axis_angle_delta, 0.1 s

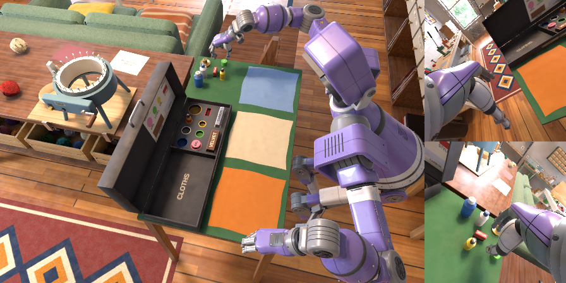R 600 -375 111, 0 0 -100, 100 -8 0, 42, tips 15 18 124, 24 75 126, 6 75 126, -10 40 66. L 325 482 208, 0 0 -100, -100 0 0, 96, tips 15 12 123, 21 -106 124, 4 -106 125, -13 -107 122. Base. Camera 401 717 1096, 13 -53 -84, -98 -18 -4

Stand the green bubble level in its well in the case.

right position: -0.3 -4.4 -0.6; rotation: -0.25 0.18 -0.95 0.2; gripper: 4.1; thumb: 0.0 0.0 0.0; index: 0.0 0.0 0.0; middle: 0.0 0.0 0.0; ring: 0.0 0.1 -0.1
left position: 0.0 0.0 0.0
base: 0.0 0.0 0.0
